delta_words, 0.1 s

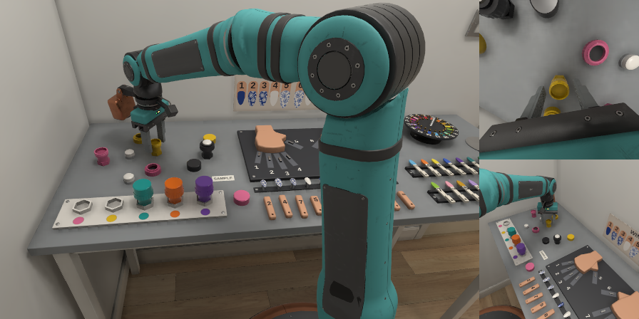R -223 490 741, 0 100 0, -39 0 -92, 54. Camera 527, 3 59 81, 100 -5 0

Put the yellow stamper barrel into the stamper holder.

R right 0 close 40
